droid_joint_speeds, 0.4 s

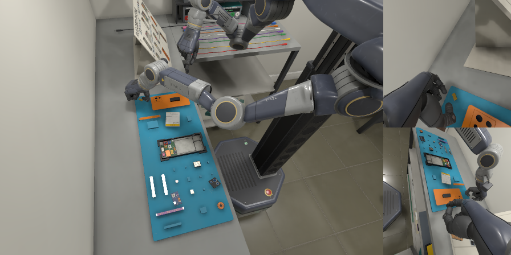R joints 88 39 -65 120 64 -108 -33, 335 -302 929, -13 -14 -98, 69 70 -19, 0, tips 33 78 94, 29 110 122, 5 40 64, -10 37 59, -22 38 55. L joints -24 64 -57 32 38 -49 19, 588 -207 828, -1 0 -100, -80 60 1, 11, tips 18 -28 106, 17 -66 108, 7 -43 74, -10 -40 66, -21 -39 60. Torso joints 576. Base. Camera 553 447 1518, -18 -55 -82, -97 24 5

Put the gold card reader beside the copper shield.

[0.00, 0.00, 0.00, 0.00, 0.00, 0.00, 0.00, 1.00, 0.000, 0.000, 0.000, 0.000, 0.000, 0.000, 0.000, 0.000, 0.000, 0.000, 0.000, 0.000, 0.000, 0.000, 0.000, -0.08, 0.05, 0.02, -0.14, 0.03, 0.05, -0.04, 0.88, 0.000, 0.000, 0.000, 0.000, 0.000, 0.000, 0.000, 0.000, 0.000, 0.000, 0.000, 0.000, 0.000, 0.000, 0.000, 0.000, 0.000, 0.000, 0.000]
